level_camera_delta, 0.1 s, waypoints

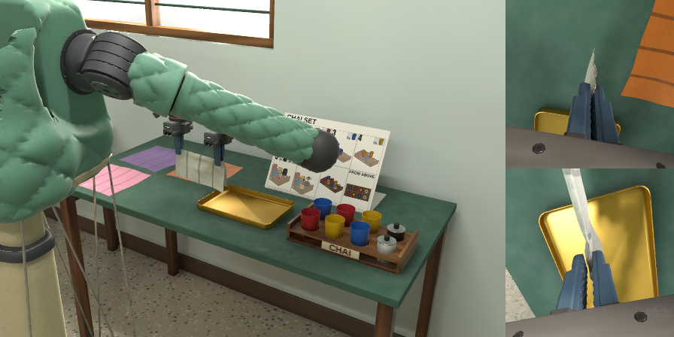R -113 683 1686, 0 100 1, 55 0 83, 8. L -266 682 1790, 0 100 0, 55 0 83, 2. Base. Camera 1626, 0 39 92, 100 -1 0

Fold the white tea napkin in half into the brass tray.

R573498489499504500499 L572498488500503500498 B500500500
